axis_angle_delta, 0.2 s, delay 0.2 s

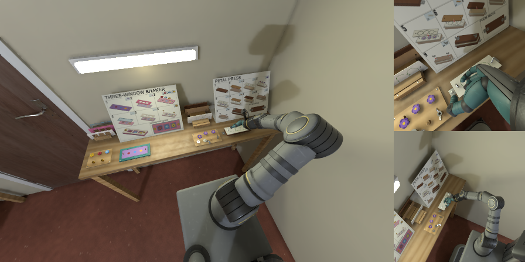R 465 -209 913, 32 71 -63, 53 -68 -51, 24, tips 13 14 90, 13 64 91, 5 37 63. Base. Camera 12 138 1542, 59 -16 -79, -26 -96 0

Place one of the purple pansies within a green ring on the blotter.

position: 0.7 1.4 0.0; rotation: -0.54 -0.18 0.82 20.3; gripper: 2.4; thumb: 0.1 0.0 0.0; index: 0.0 0.0 0.1; middle: 0.0 0.0 0.0
base: 0.0 0.0 0.0
